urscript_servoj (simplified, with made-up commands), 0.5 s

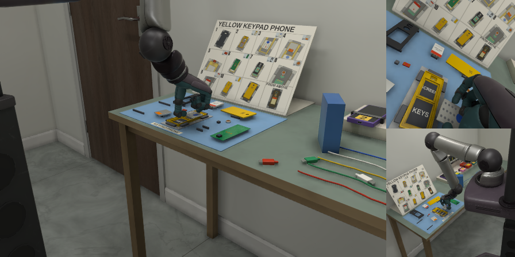R joints 16 83 -13 111 -10 -51 24, 408 -172 29, 3 5 -100, 89 -46 0, 20, tips 17 22 107, 17 71 108, 6 44 70, -10 40 63, -22 39 57. Torso joints 821. Base. Camera -418 -607 366, 82 43 -37, 46 -89 -2
servoj([0.2797, 1.4426, -0.2295, 1.9362, -0.1680, -0.8949, 0.4121])
rq_move(203)
set_thumb([0.017, 0.022, 0.107])
set_index([0.017, 0.071, 0.108])
set_middle([0.006, 0.044, 0.070])
set_ring([-0.010, 0.040, 0.063])
set_little([-0.022, 0.039, 0.057])
set_torso([0.821])
set_base([0.000, 0.000, 0.0000])

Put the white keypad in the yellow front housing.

servoj([0.3045, 1.4734, -0.3859, 1.7984, -0.9009, -1.0124, 0.3458])
rq_move(207)
set_thumb([0.017, 0.024, 0.106])
set_index([0.016, 0.070, 0.107])
set_middle([0.006, 0.044, 0.071])
set_ring([-0.010, 0.041, 0.063])
set_little([-0.021, 0.039, 0.057])
set_torso([0.822])
